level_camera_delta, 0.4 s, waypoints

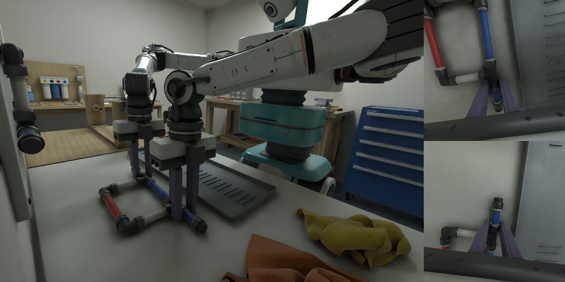R -192 266 534, 0 100 0, 76 0 65, 25. L -47 266 372, 0 100 0, 75 0 67, 25. Base. Camera 282, 1 27 96, 100 -5 0

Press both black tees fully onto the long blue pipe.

R500500500500501500512 L500500500500500500512
